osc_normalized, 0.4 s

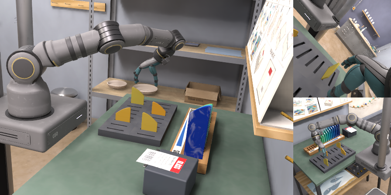R 338 393 123, 2 9 -100, -100 7 -1, 74, tips 13 -4 104, 18 83 105, 3 83 105. Base. Camera 652 -805 498, -23 91 -34, 96 27 8

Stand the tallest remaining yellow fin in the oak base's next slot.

[-0.120, -0.033, -0.085, -0.008, -0.001, 0.236, -0.84, 0.000, 0.000, 0.000, 0.000, 0.000, 0.000, 0.000, 0.000, 0.000, 0.000, 0.000, 0.000]
